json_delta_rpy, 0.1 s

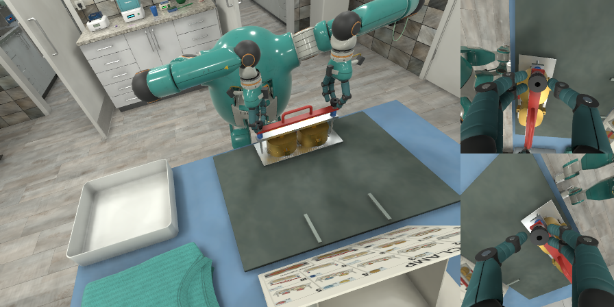R 403 -11 169, 0 2 -100, -93 36 1, 32, tips 0 -25 145, 12 24 147, -12 24 146. L 352 256 168, 0 -1 -100, 97 25 0, 32, tips 0 25 146, 12 -24 146, -12 -23 147. Base. Camera 1050 -49 686, -71 -8 -70, 6 98 -18

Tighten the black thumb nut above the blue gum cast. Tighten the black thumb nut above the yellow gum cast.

{"right": {"position": {"x": -0.4, "y": 0.4, "z": 0.1}, "rotation": {"roll": 0.0, "pitch": -0.4, "yaw": 11.5}}, "left": {"position": {"x": -0.1, "y": 0.2, "z": -0.7}, "rotation": {"roll": 0.0, "pitch": 0.3, "yaw": 11.5}}}
